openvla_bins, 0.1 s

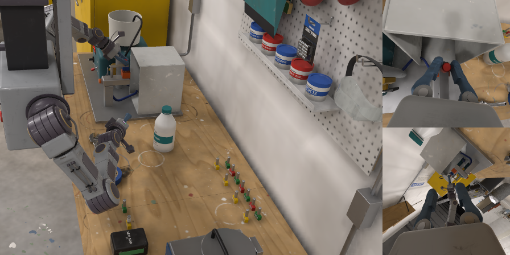R -254 -24 1691, 15 -39 91, -63 67 39, 36. L -300 -303 2048, 69 54 48, 13 57 -81, 14. Camera 1176, 11 -82 -56

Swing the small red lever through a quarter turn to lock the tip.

128 128 128 128 128 128 126 128 128 128 128 128 128 88
